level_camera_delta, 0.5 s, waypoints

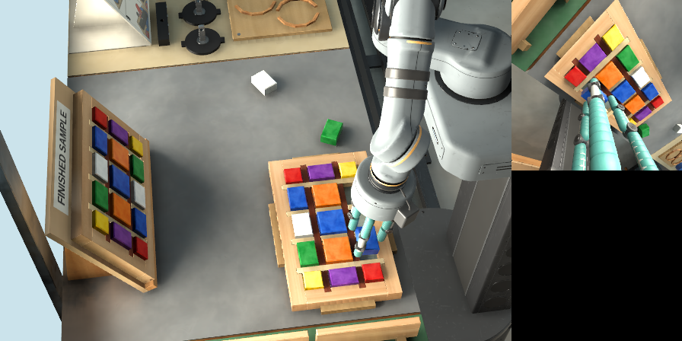R 170 1283 810, -10 99 6, -99 -9 -12, 48. Base. Camera 1351, -2 80 60, 100 2 0

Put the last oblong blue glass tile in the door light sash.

R501511500499500501494 B500500500
